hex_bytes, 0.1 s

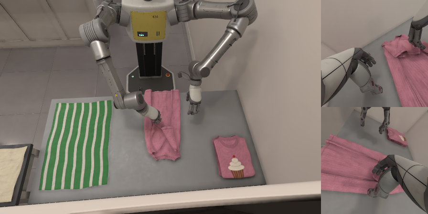R -35 960 418, -18 97 15, 93 22 -28, 54, tips 13 17 134, 25 86 135, 6 88 135, -11 88 131. L 193 924 470, -9 99 -7, -14 6 99, 75, tips 11 -5 134, 24 -97 135, 6 -95 135, -11 -96 131. Base. Camera 1844, 3 89 45, 100 -3 0

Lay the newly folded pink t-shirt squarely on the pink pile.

7FF80D80E84A7D07637698008008008008008008007EA8018008008007E380D7F6800800800527800800800800800800800800800800800800800800800
